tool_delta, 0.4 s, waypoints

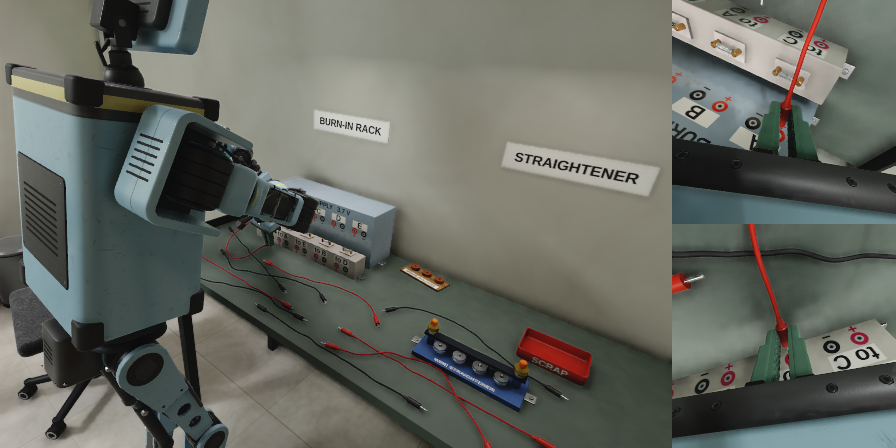R -202 606 1191, 11 94 32, -77 -12 62, 10. L -221 508 1318, 45 89 7, -75 33 58, 10. Base. Camera 641, 3 40 92, 100 -7 0

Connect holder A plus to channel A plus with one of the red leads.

R497500501500500500490 L498500502500500500490 B500500500
